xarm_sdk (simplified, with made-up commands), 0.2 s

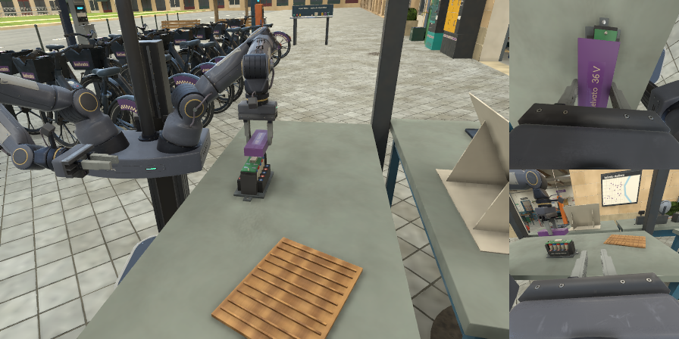R 459 66 174, 12 99 -4, 99 -12 0, 25. L 268 452 147, -1 1 -100, -22 -98 -1, 56. Base. Camera 1221 464 529, -89 -3 -45, -1 100 -4
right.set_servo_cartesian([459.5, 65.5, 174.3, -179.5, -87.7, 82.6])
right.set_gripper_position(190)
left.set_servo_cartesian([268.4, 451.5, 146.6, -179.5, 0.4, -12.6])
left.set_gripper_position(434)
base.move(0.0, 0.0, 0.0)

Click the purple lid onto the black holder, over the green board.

right.set_servo_cartesian([458.9, 65.8, 174.6, -182.3, -87.7, 85.4])
left.set_servo_cartesian([284.8, 433.4, 130.8, -179.7, 0.0, -12.6])
left.set_gripper_position(342)
